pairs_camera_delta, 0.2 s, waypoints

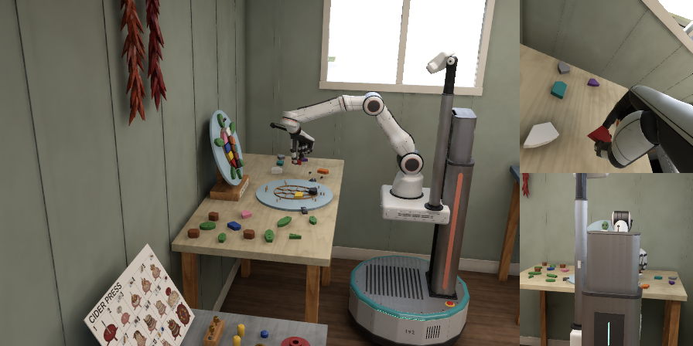R 206 -72 2910, -1 94 35, 57 -29 77, 14, tips 21 41 176, 22 90 178, 10 63 90, -14 59 80, -31 59 72. Base. Camera 1032, 1 -94 -35

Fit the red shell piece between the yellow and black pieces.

position x=+5 y=+21 z=-60 rotation rx=-0.4 ry=-9.2 rz=-4.0 grip=-14 thumb thumb_x=+1 thumb_y=+15 thumb_z=-4 index index_x=+2 index_y=-16 index_z=-5 middle middle_x=-1 middle_y=+1 middle_z=-1 ring ring_x=+0 ring_y=+2 ring_z=-1 little little_x=+1 little_y=+0 little_z=+0 | base forward=+0 left=+0 turn_left=+0.0
